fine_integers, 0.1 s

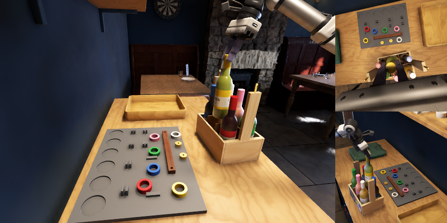R 491 -573 368, 37 1 -93, 3 -100 0, 25. Base. Camera 809 -4 427, -17 -90 -40, -98 18 2
49144,-57347,36771,-30794,-392,-5911,2455,0,0,0

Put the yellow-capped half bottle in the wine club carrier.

49066,-57304,33857,-30744,-396,-5945,0,1,-8,1
